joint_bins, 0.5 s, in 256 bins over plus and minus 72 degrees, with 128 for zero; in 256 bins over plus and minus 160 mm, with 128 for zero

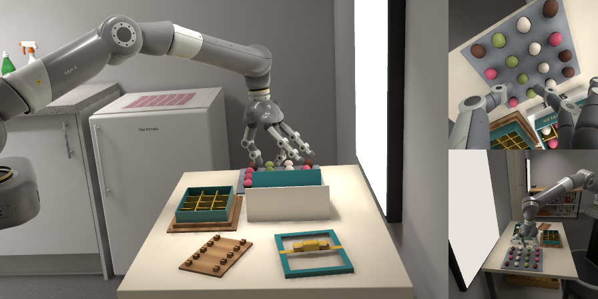R joints -18 63 -19 50 -10 80 42, 795 116 76, 3 -7 -100, 49 -87 8, 40, tips 0 -33 176, 30 125 157, 0 31 178, -30 124 157. Torso joints 685. Base. Camera 167 -1112 515, 36 89 -28, 91 -40 -9

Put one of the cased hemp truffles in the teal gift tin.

129 130 129 127 128 127 127 68 128 128 128 128 128 128 128 128 128 128 128 128 128 128 128 128
